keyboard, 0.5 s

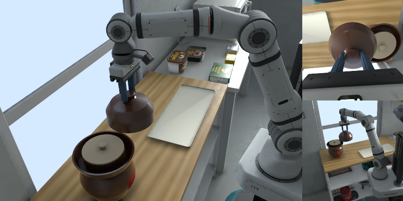R -97 483 757, 1 100 0, -43 1 -90, 40. Base. Camera 819, -3 56 83, 100 5 0

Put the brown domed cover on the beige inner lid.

> a68 r3 s82 x10
